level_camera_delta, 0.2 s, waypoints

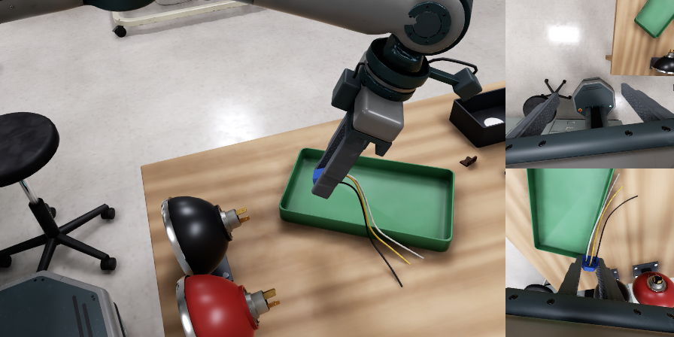R 63 451 458, -37 93 7, -20 0 -98, 29. L -248 166 764, 0 100 0, 42 0 -91, 128. Camera 563, -5 68 73, 100 8 0

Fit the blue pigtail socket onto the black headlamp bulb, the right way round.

R490500494501475509490 L500500500500500500500
